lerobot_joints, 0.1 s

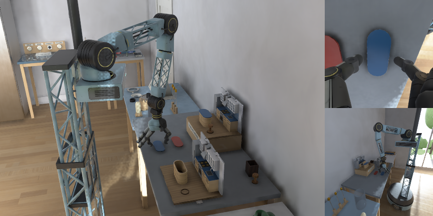R joints -46 77 2 119 7 -17 -152, 335 309 38, 1 1 -100, -98 -20 -1, 74, tips 0 -50 176, 30 125 156, 0 47 178, -30 125 156. Torso joints 896. Base. Camera 301 -1463 1046, 4 92 -40, 100 -5 -3
{"j1.pos": -45.9, "j2.pos": 76.5, "j3.pos": 2.2, "j4.pos": 119.5, "j5.pos": 7.1, "j6.pos": -16.8, "j7.pos": -152.0, "grip.pos": 49, "thumb_x.pos": 0.0, "thumb_y.pos": -50.1, "thumb_z.pos": 175.8, "index_x.pos": 30.3, "index_y.pos": 125.1, "index_z.pos": 156.4, "middle_x.pos": 0.0, "middle_y.pos": 47.2, "middle_z.pos": 178.1, "ring_x.pos": -30.3, "ring_y.pos": 125.1, "ring_z.pos": 156.4, "t1.pos": 895.7, "forward.pos": 0.0, "left.pos": 0.0, "turn_left.pos": 0.0}

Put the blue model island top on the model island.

{"j1.pos": -47.2, "j2.pos": 78.5, "j3.pos": 1.0, "j4.pos": 117.7, "j5.pos": 3.2, "j6.pos": -16.9, "j7.pos": -146.8, "grip.pos": 49, "thumb_x.pos": 0.0, "thumb_y.pos": -49.7, "thumb_z.pos": 175.8, "index_x.pos": 30.3, "index_y.pos": 125.0, "index_z.pos": 156.5, "middle_x.pos": 0.0, "middle_y.pos": 47.6, "middle_z.pos": 178.1, "ring_x.pos": -30.3, "ring_y.pos": 124.7, "ring_z.pos": 156.0, "t1.pos": 896.2, "forward.pos": 0.0, "left.pos": 0.0, "turn_left.pos": 0.0}
